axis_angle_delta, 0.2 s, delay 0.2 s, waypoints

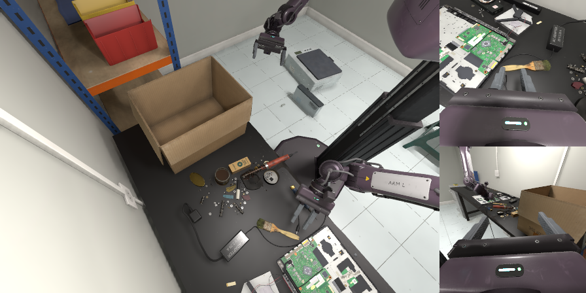R 444 -112 978, 0 100 -7, 99 1 14, 110. L 254 494 812, 28 74 -61, 94 -35 1, 32. Camera 509 639 1530, 9 -47 -88, -98 -19 0

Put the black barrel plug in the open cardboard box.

right position: -0.1 0.0 0.0; rotation: 0.32 -0.95 0.02 0.1
left position: -1.4 0.9 -2.0; rotation: -0.52 0.18 0.84 7.8; gripper: 2.9
